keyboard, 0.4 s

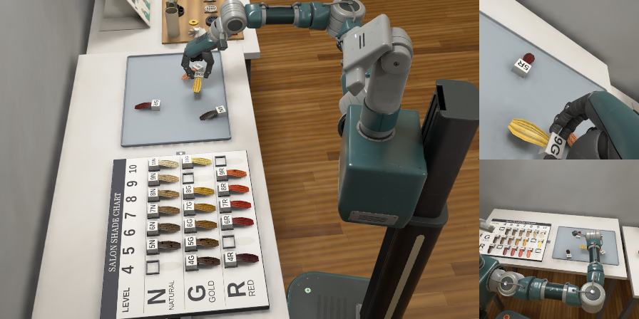R -126 1009 1307, 0 100 0, -99 0 11, 23, tips 15 27 124, 23 66 125, 6 65 125, -10 40 62, -21 39 56. Base. Camera 1070, 0 73 69, 100 0 0

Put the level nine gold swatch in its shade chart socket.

> a3 r13 s90 q24 x15 ring 0 1 -3 little -1 0 -2
